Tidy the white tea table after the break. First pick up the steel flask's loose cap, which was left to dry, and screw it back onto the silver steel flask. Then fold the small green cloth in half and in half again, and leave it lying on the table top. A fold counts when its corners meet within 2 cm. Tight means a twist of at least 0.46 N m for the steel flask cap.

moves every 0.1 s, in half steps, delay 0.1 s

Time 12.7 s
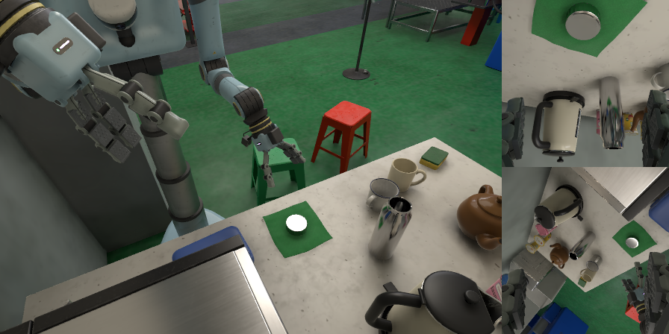C542 R472547319554584501421550536104e404541375 L518642399542582461568500573104e464601494

R525450507475444498500
R520450509477442498500
R517450510477442498500
R515452512478444496500
R511456510480448497500
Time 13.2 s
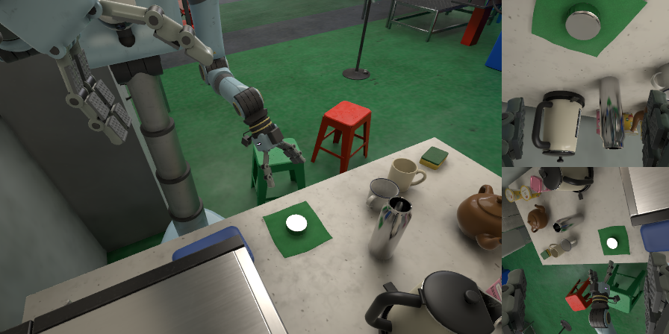C542 R477534321553584512418554482104e406523372 L518643399542582461568500573104e464601494

R507464509484458498500
R504474508488470498500
R502486505494482498500
hold
R500496500
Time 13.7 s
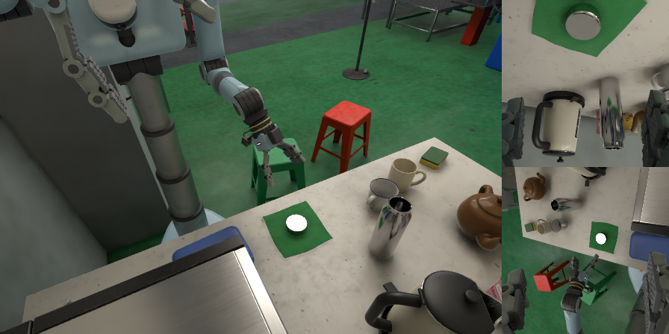C542 R479529323550585517426552458104e406512371 L518643399542582461568500573104e464601494

hold
hold
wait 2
R500510500e500510500 L500508500e502510501
R500524500e500526500 L499524502e502524501
R499540502e500542500 L499540502e501538503
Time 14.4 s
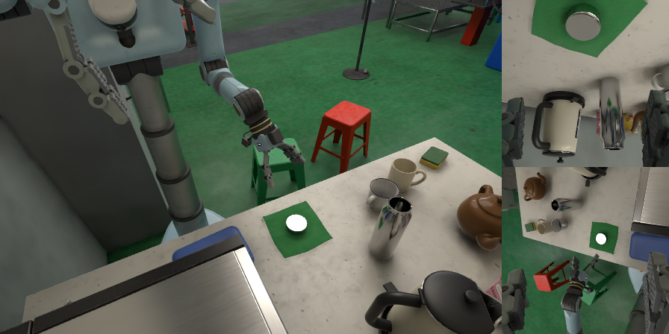C542 R479531323550585517426552458104e406514371 L518645399542582461568500573104e464603494

R499550502e502554501 L500552500e499544502
R499554502e502556501 L500554500e500544500
R500548500e500548500 L500546500e500542500
R500540500e500540500 L497540501e500542500
R499540502e500542500 L497540501e500544500
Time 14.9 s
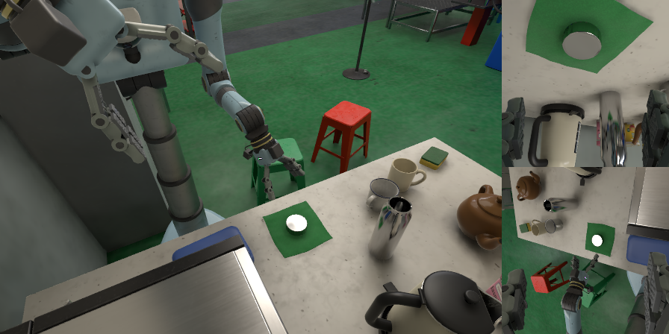C542 R479544323550585517426552458104e406527371 L518657399542582461568500573104e464614495

R499542502e500546500 L499544502e502544501
R500542500e500546500 L500542500e502544501
R500540500e500542500 L500540500e502544501
R499530502e500534500 L500532500e503544499
R497516501 L500516500e503530499
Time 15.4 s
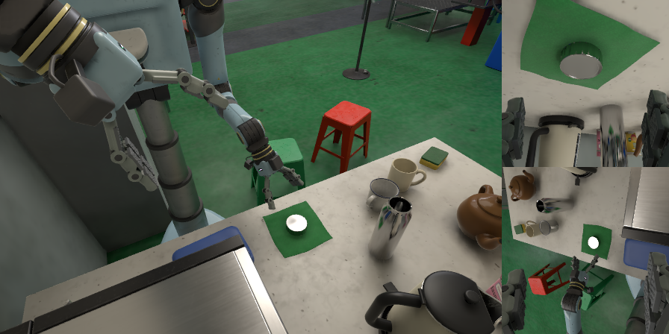C542 R479554323550585517426552458104e406538371 L518668399542582461568500573104e464625495

hold
hold
hold
hold
L504512495
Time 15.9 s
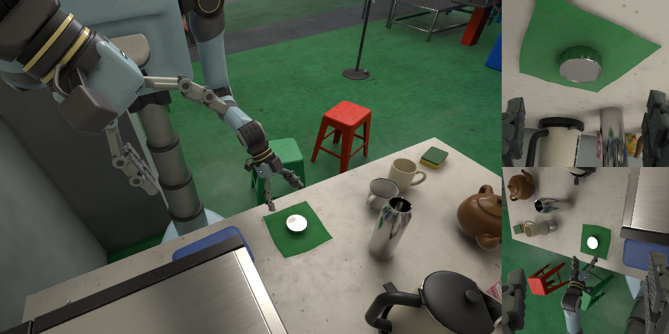C542 R478555323550585517426552458104e406539371 L518669399542582461568500573104e464627494

L508524488500500500493
L514540478
L520550469500500500491
L523554470
L523550472
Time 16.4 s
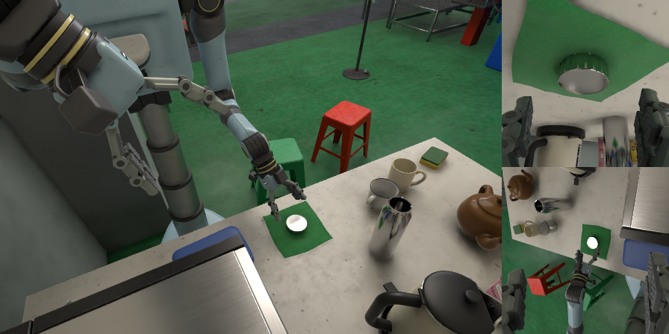C542 R478555323550585517426552458104e406539371 L522679393542582461568499573094e468627488

L518540479
L514530486
L506516494
hold
hold
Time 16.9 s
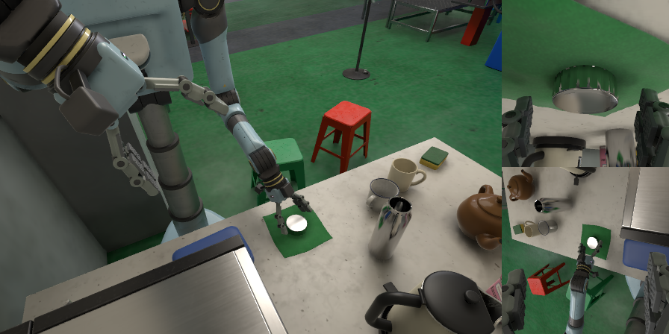C542 R478555323550585517426552458104e406539371 L525686390542582461568500573094e471627484

hold
hold
L504506495498502499492
L507512492497502501460
L506510496499500502460
L503502499500500500460
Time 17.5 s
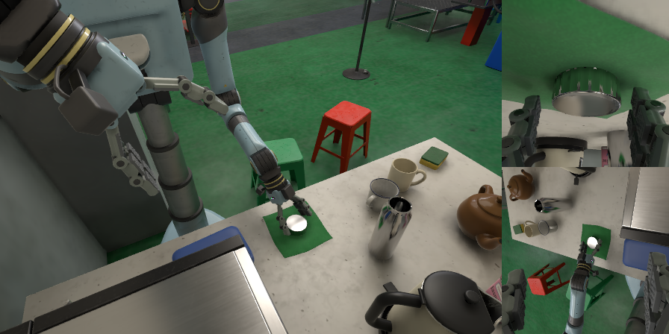C542 R478555323550585517426552458104e406539371 L526688389541582460569501572070e472627483

L497500501500500500460
L497500501500500500490
L499500502500500500490
L500500500500500500490
hold
hold
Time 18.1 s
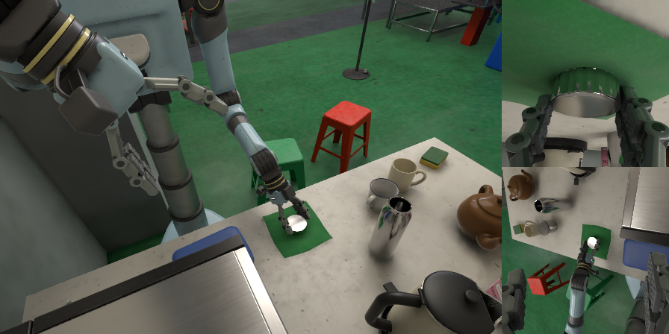C542 R478555323550585517426552458104e406539371 L526688389541582460569501572063e472627483

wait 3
L499484502
L502464501
L509434499501498498500
L515414495500496500500
L525402490500496500500
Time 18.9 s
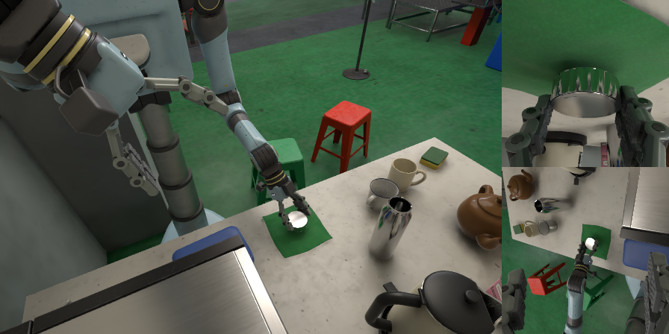C542 R478555323550585517426552458104e406539371 L527678389542582461568500573063e473627484

L537400486500496500500
L551402482500494500500
L561408477500494500500
L569414474501494498500
L571418472501494498500
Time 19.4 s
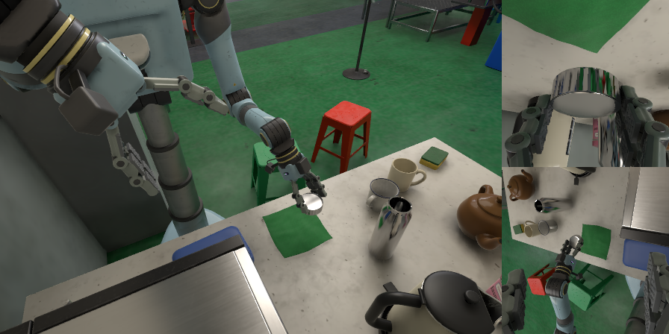C542 R478555323550585517426552458104e406539371 L539654384543582462565500576063e488624476

L571420472500494500500
L573422473500494500500
L578426473501494498500
L580432471501494498500
L583446470
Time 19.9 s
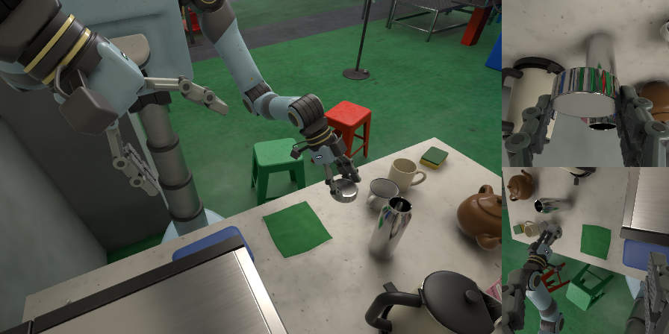C542 R478555323550585517426552458104e406539371 L559635377546582466561500580063e506614464

L584460468498496499500
L582476468
L578486471
L561494477501498498500
L544498484
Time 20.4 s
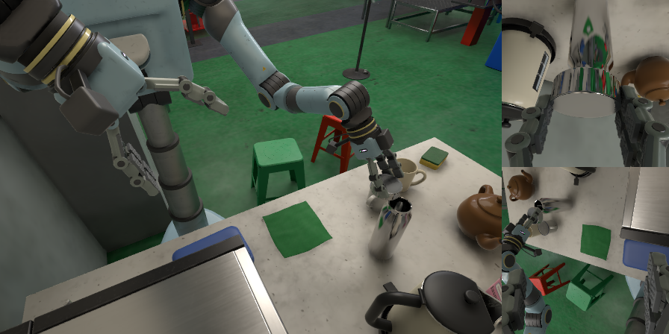C542 R479555323550585517426552458104e406539371 L580627369546582467559500581063e516602453

L520500490
L505500498
R499498502
hold
hold
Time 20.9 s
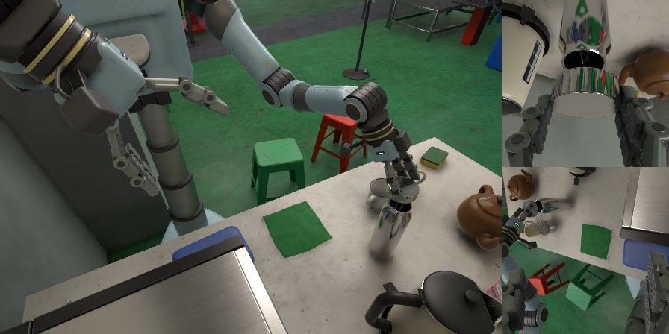C542 R479555323550585517426552458104e406539371 L584627367547582467558499581063e517601451

hold
L497500501499500497500
L497504503494500494500
L494506504493500491500
L494508504491500488500
L495506502491500488500
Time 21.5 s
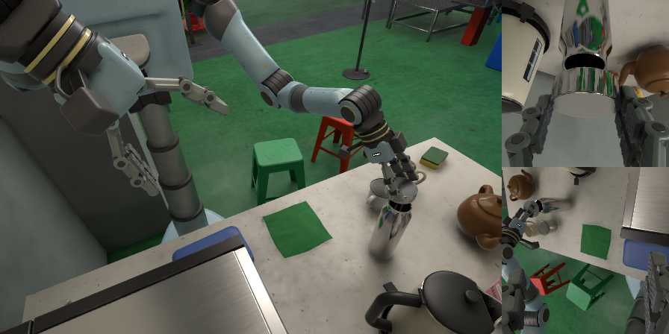C542 R479555323550585517426552458104e406538371 L584628367551578464558500581063e515604455

L494508504491500488500
L494506504491500488500
L494506504491500488500
L494508504491498488500
L493508502491498488500
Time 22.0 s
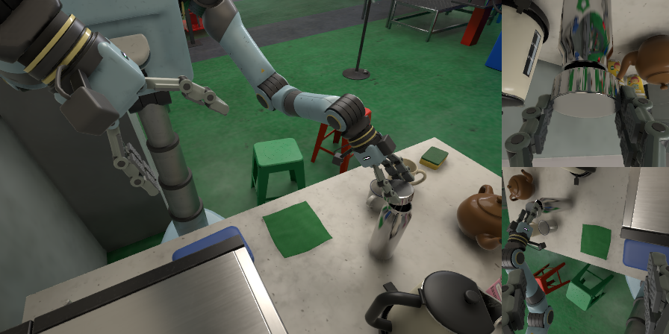C542 R479555323550585517426552458104e406538371 L582630368559570459558500581063e512609460

L493508502493500489500
L494506504493500489500
L494506504491500488500
L497508503494500492500
L500508500498500495500
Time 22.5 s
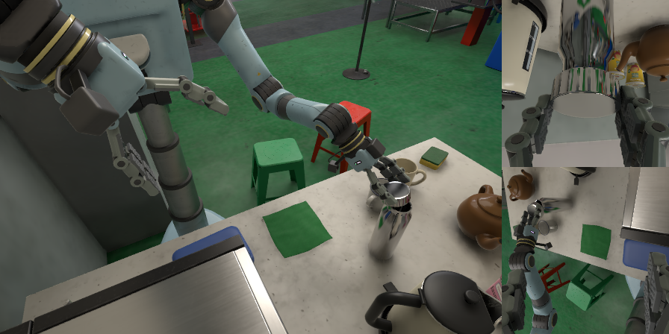C542 R479555323550585517426552458104e406538371 L581633369565560454558500582063e508613465

L501510498499500497500
L501510498
L505508498498500499500
L508504496
L508500494
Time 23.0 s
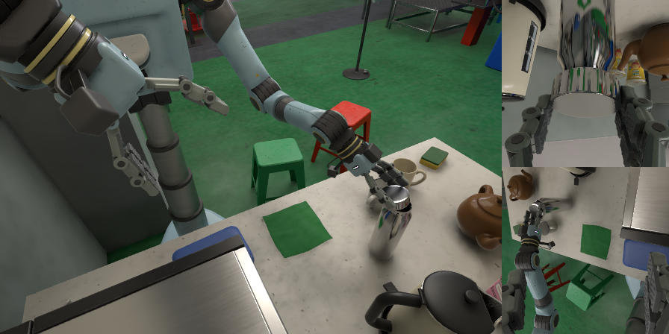C542 R479555323550585517426552458104e406539371 L582635368566559454558500582063e507613464

L508500494
L508500494502500501500
L508500494504500506500
L508498494507500511500
L508500494510500514500
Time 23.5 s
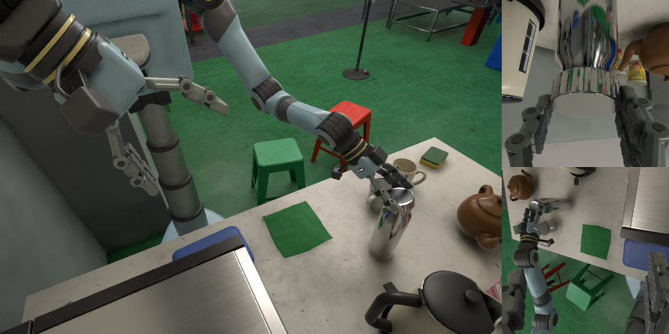C542 R479555323550585517426552458104e406539371 L584636366565561455558500582063e509611461

L508502494513500517500
L506502496515500522500
L505502498517502525500
L503504497515502522500
L503504497513500517500
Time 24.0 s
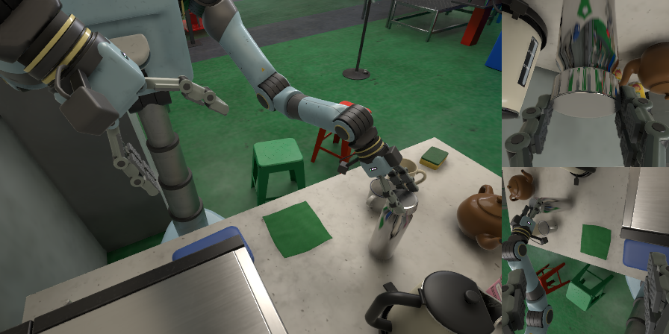C542 R479555323550585517426552458104e406539371 L586637365552577463558500581063e515603452

L500506500507500509500
L497506501503500503500
L497508503
L497506503
L497508503
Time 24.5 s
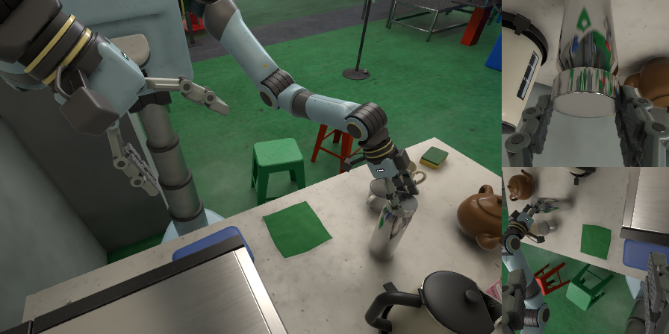C542 R479555323550585517426552458104e406539371 L586638365547582467558500581063e515601450

L497506501
L497506501
hold
L500500500
hold
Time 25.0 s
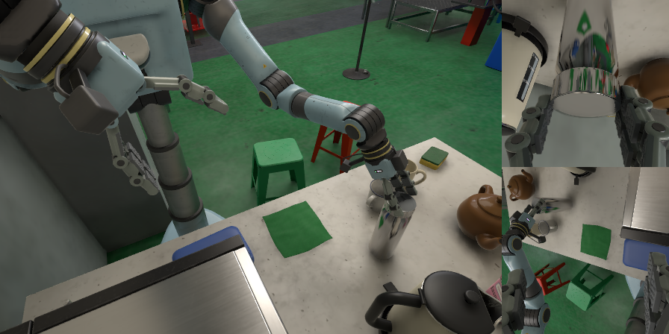C542 R478555323550585517426552458104e406539371 L586639365547582467558500581063e515602450

hold
hold
hold
hold
L500500500500500500540
L500500500500500500540
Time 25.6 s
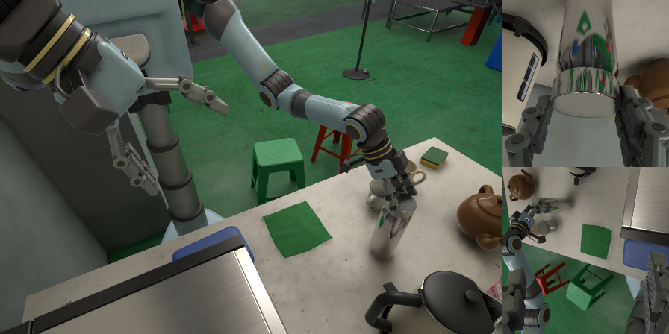C542 R479555323550585517426552458104e406539371 L586639365547582467558500581064e515601450

L498500499500500500540
hold
L499496502
hold
hold
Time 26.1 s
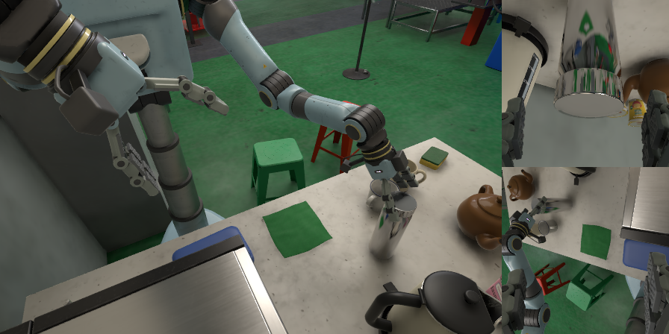C542 R479555323550585517426552458104e406538371 L586639365547582467558500582104e515601450

hold
L500500500
L500504500497500497500
L500506500493500491500
L503514499489500483500
L505520498485500478500
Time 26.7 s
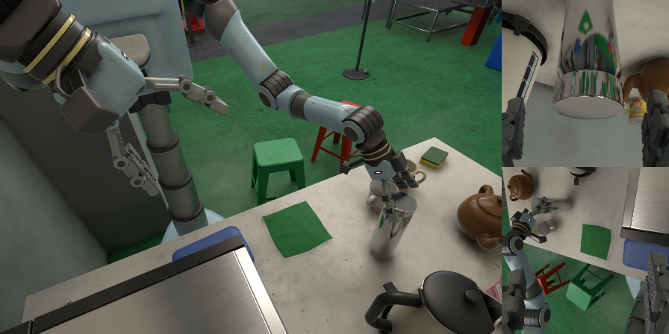C542 R479555323550585517426552458104e406538371 L586640365550579464558500581104e514604452

L506524496480500474500
L505526498478498471500
L505528498478498471500
L505532498478500471500
L505540498480500472500
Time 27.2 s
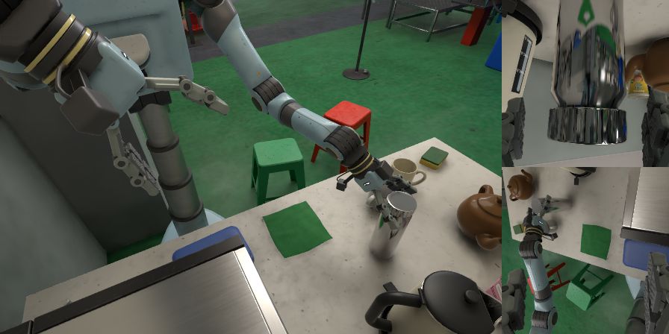C542 R479555323550585517426552458104e406538371 L588647364567558453558500582104e507611459

L504550499483498475500
L503558499486498480500
L501560498487500483500
L499552497490500486500
L498540499493500491500
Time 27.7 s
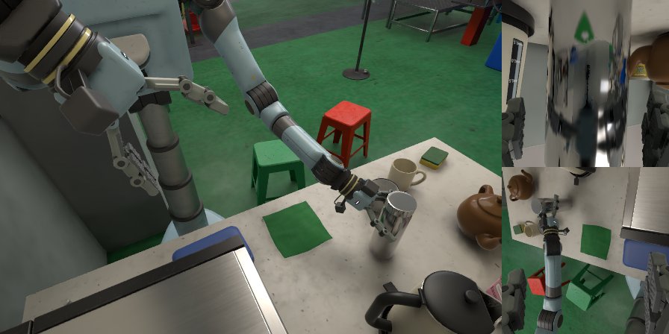C542 R479555323550585517426552458104e406539371 L588661364576537447558500582104e503612455

L498522499
hold
L499498502500500500500
hold
hold
